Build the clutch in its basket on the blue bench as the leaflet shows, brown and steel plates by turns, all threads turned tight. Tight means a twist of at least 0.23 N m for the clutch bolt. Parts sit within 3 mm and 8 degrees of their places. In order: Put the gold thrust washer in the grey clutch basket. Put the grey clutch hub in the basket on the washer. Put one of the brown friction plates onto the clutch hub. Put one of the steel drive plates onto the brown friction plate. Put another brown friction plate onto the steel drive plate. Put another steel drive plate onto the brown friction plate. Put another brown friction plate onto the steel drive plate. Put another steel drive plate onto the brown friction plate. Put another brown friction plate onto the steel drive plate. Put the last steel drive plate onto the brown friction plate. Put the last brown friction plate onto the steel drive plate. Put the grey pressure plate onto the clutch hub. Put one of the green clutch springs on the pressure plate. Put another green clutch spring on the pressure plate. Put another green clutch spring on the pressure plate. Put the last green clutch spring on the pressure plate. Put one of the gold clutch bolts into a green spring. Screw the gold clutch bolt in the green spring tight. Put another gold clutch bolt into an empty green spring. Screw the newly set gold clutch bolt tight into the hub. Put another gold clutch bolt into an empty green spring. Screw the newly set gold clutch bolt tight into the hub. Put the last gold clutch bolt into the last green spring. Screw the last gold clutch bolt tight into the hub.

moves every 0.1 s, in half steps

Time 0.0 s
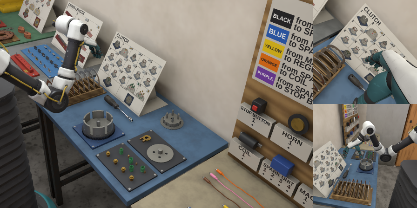C534 R430683603500600500562500578096t515488623i521606624m504606625r487607622l472604602e409694533

R497496501
Rm500498500
Ri498500500m500481499r500489501l500498501
R496498500i496500500m500456485r500458494l502476507
Ri495500500m502445462r502437467l506446496
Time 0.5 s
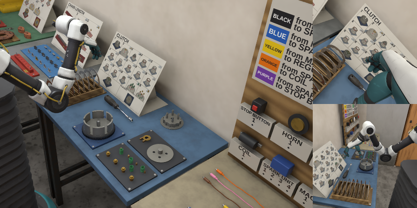C534 R430683603500600500562500578086t515488623i518605624m504571617r487576620l473588608e409694533

Rm502460457r503450448l507440468
Ri498500500m502483470l505463455
Rl501490465
Rm500499494l500500486
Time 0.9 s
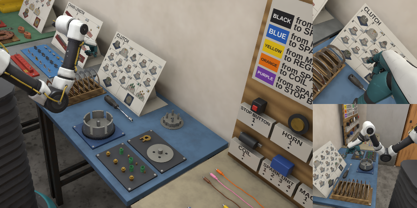C534 R430683603500600500563500578072t515488623i515605624m506543579r490539571l478538564e408694533

Rm500500495r500501495l500501494
B500498502
B499491506
B497482512
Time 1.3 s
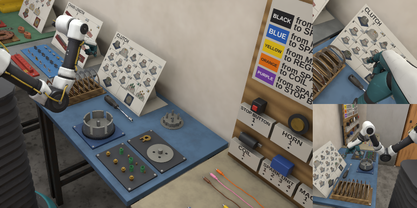C534 R430683603500600500562500579072t515488623i515606624m506543574r490540566l479539560e410694532

B496474518
B495467522
B495461526
B494456530
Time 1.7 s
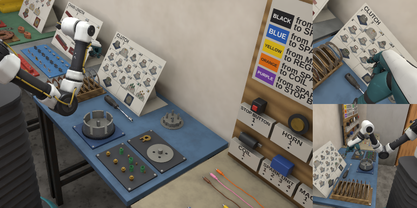C534 R436683599500600500556500583072t515488623i515606624m506543574r490540566l479539560e419694528

B494454532
B494453532
B495455531
B495458529
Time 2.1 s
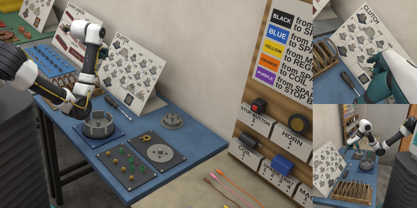C534 R444683595500600500548500588072t515488623i515606624m506543574r490540566l479539560e433694523

B495462526
B495468521
B496477516
B498485510
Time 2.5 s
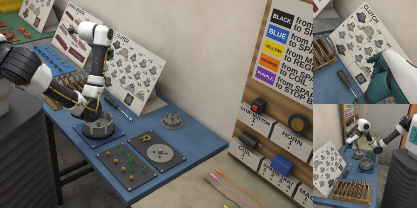C534 R449683593499600500543500590072t515488623i515606624m506543574r490540566l479539560e442695521

B499493505
hold
hold
hold
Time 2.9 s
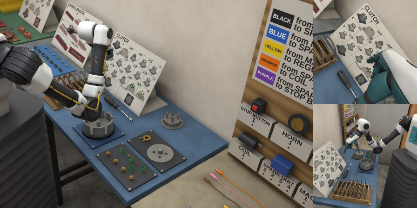C534 R448683594500600500542500591072t515488623i515606624m506543574r490540566l479539560e444695521

hold
hold
hold
hold
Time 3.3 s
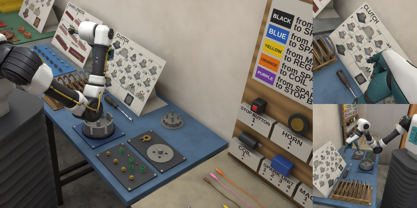C534 R449683593500600500542500591072t515488623i515606624m506543574r490540566l479539560e444694520

hold
R496504500502502504500t500505501i500495501
R494512498508506510500t500512501i500489501
R492526495513510520500t500514501i500487501
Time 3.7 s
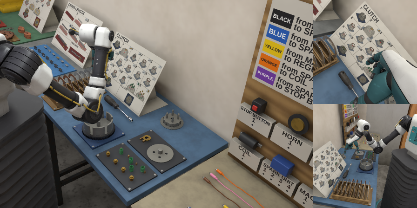C534 R448685593495600504545499589059t515496624i515596625m506543574r490540566l479539560e445695518

R485532493518512531500t500512498i500486494
R476534489523516543500t500510492i500487486
R467530489525520554500t500512483i500488483
R462520485524524563500t501510485i500497492
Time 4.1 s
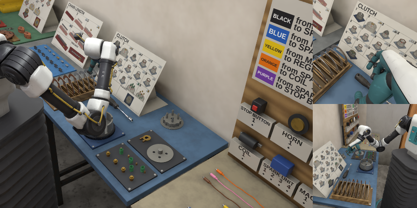C534 R442692592464591522556502583033t516513613i516578610m506543574r490540566l479539560e450698502

R459508483522526571500t500504492i501498496
R460492481518526576500t499501500i500498499
R464480482514528582500t499506500i501492496m500500498r500500498l500500498
R472468485512530586500t500502499i500499500m500501500r500500499l501500500
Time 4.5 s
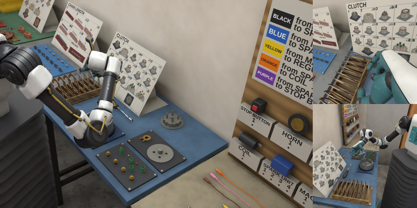C534 R433689589428556542564528572026t515518609i517574607m506543573r490540565l478539559e454697484

R481458485508530588500t501500498i500502500m500500501r500500501
R491452487507530590500r500500501l500500501
R502450489504530588500
R515448491501530588500
